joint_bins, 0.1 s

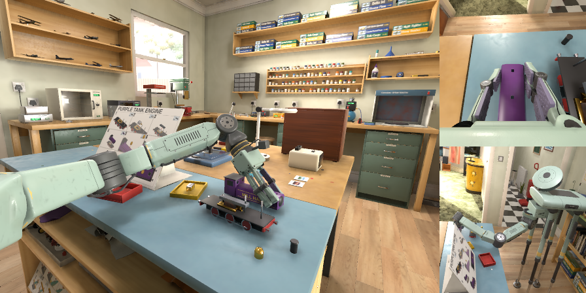R joints -42 78 69 78 68 84 58, 818 -114 41, -4 -71 -70, -100 5 0, 43. Torso joints 539. Base. Camera 258 -315 294, 80 56 -20, 57 -82 2

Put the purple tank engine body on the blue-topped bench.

128 127 129 128 128 128 129 75 128 128 128 128
